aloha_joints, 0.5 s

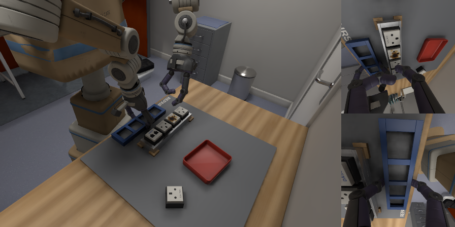R joints 109 25 -125 121 -47 -2 17, 328 -153 27, 4 20 -98, -96 26 2, 50, tips 0 -34 145, 0 33 146. L joints 99 -6 -98 69 -55 11 -27, 432 -107 119, 9 -48 -87, 94 -26 24, 0, tips 0 0 146, 0 -12 108. Torso joints 536. Base. Camera 585 -581 497, -25 71 -66, 93 37 6
[1.733, -0.110, -1.711, 1.211, -0.959, 0.198, -0.478, 0.00, 0.000, 0.000, 0.146, 0.000, -0.012, 0.108, 1.906, 0.435, -2.188, 2.117, -0.821, -0.030, 0.291, 0.40, 0.000, -0.034, 0.145, 0.000, 0.033, 0.146, 0.536, 0.000, 0.000, 0.000]

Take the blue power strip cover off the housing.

[1.733, -0.109, -1.711, 1.211, -0.959, 0.197, -0.478, 0.00, 0.000, 0.000, 0.146, 0.000, -0.012, 0.108, 1.906, 0.435, -2.188, 2.117, -0.821, -0.030, 0.291, 0.50, 0.000, -0.041, 0.145, 0.000, 0.040, 0.146, 0.536, 0.000, 0.000, 0.000]
